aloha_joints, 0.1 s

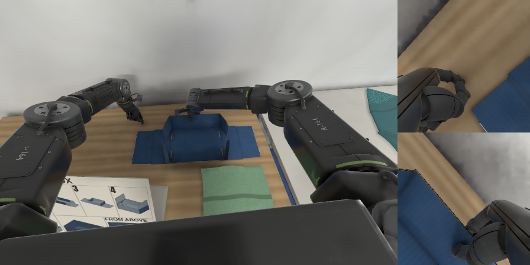R joints 75 14 -107 71 55 -53 68, 583 -18 55, -17 -2 -98, 98 13 -17, 0, tips 13 34 104, 17 44 106, 3 43 104, -10 41 103, -23 41 92. L joints 74 21 -106 34 101 -70 11, 576 250 48, -67 2 -74, -74 2 67, 0, tips 27 -66 80, 24 -92 102, 5 -34 54, -8 -31 49, -19 -31 46. Torso joints 773. Base. Head -6 57. Camera 125 -6 649, 53 -5 -84, -10 -99 0
[1.290, 0.371, -1.844, 0.602, 1.754, -1.229, 0.197, 0.00, 0.027, -0.066, 0.080, 0.024, -0.092, 0.102, 0.005, -0.034, 0.054, -0.008, -0.031, 0.049, -0.019, -0.031, 0.046, 1.316, 0.245, -1.863, 1.244, 0.958, -0.922, 1.180, 0.00, 0.013, 0.034, 0.104, 0.017, 0.044, 0.106, 0.003, 0.043, 0.104, -0.010, 0.041, 0.103, -0.023, 0.041, 0.092, 0.773, 0.000, 0.000, 0.000, -0.101, 1.001]

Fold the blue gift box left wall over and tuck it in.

[1.291, 0.371, -1.844, 0.604, 1.754, -1.229, 0.198, 0.00, 0.027, -0.066, 0.080, 0.024, -0.092, 0.102, 0.005, -0.034, 0.054, -0.008, -0.031, 0.049, -0.019, -0.031, 0.046, 1.331, 0.259, -1.858, 1.281, 0.957, -0.943, 1.193, 0.00, 0.016, 0.058, 0.092, 0.016, 0.026, 0.098, 0.003, 0.039, 0.102, -0.010, 0.036, 0.100, -0.023, 0.040, 0.091, 0.773, 0.000, 0.000, 0.000, -0.100, 1.000]
